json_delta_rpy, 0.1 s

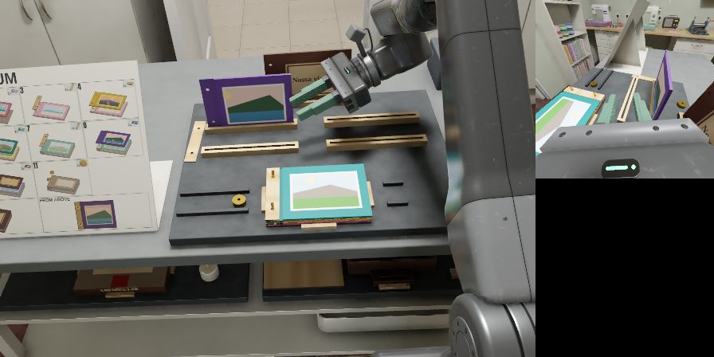R 609 193 999, -23 91 -34, 95 28 10, 30. Base. Camera -198 222 1586, 72 4 -69, -2 -100 -8

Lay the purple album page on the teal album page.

{"arm": {"position": {"x": 16.7, "y": -4.5, "z": 0.3}, "rotation": {"roll": 2.3, "pitch": 1.9, "yaw": -4.5}}}
